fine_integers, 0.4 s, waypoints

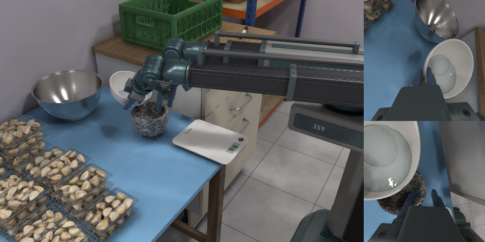R 202 -722 87, -7 -26 -96, -96 26 0, 38. L 324 -782 138, -15 -64 -75, -80 -37 48, 12. Camera 1052 -56 746, -68 -47 -56, -57 82 -1
20214,-72185,8720,17726,-23205,2463,3806,32422,-78197,13810,21367,-11638,2398,1205

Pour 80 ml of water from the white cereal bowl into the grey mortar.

20196,-72412,8687,17857,-23166,2430,6,32415,-78165,13945,21296,-11565,2344,0
